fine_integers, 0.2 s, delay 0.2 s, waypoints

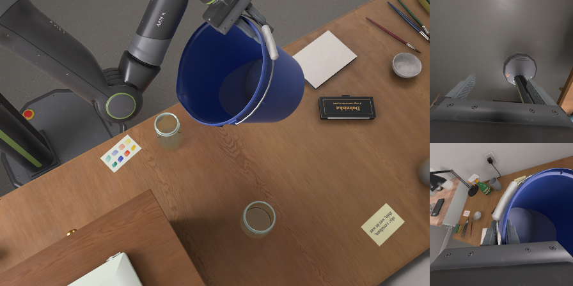R 553 -458 364, 49 -60 -63, -87 -25 -43, 18. L 311 319 458, 0 0 -100, 0 -100 0, 110. Camera 187 -844 1053, 20 31 -93, 85 -53 1
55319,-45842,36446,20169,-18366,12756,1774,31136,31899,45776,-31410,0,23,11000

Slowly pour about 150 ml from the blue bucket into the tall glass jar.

52314,-44007,34120,19430,-18343,14535,49,31016,31936,45736,-31423,-1,-9,11000
